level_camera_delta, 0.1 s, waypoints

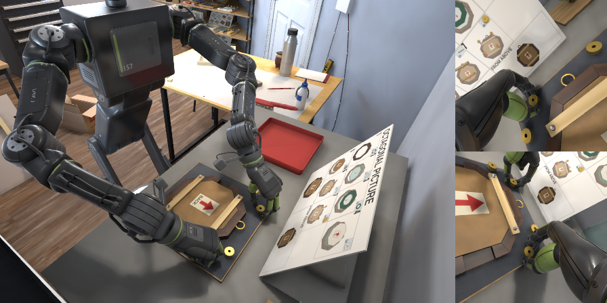R -39 607 333, 0 100 0, 99 0 11, 17, tips 15 30 124, 24 62 126, 7 62 125, -10 43 56, -22 42 51. L 117 607 484, 0 100 0, -73 0 69, 17, tips 15 -30 124, 24 -63 126, 6 -63 125, -10 -43 55, -22 -42 51. Base. Camera 632, 2 64 77, 100 -4 0

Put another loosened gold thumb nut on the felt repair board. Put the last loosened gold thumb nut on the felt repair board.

R500499500501499500504t500497500i500503500m500503500r500499500l501499502 L500500500500500500504t500503500i500497500m500497500r500501500l500500500 B500500500
